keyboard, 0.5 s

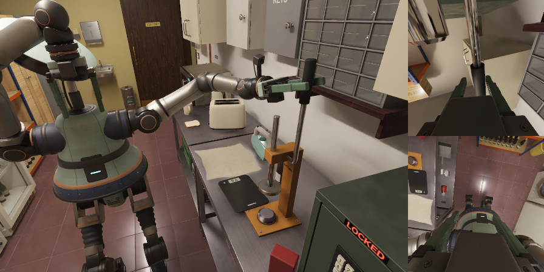R -345 216 581, 0 100 0, -94 0 -35, 80. L 237 157 511, 48 -28 -83, 86 -2 51, 45. Camera 668, -3 48 88, 100 6 0

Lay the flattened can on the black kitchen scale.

L> d2 w1 k1
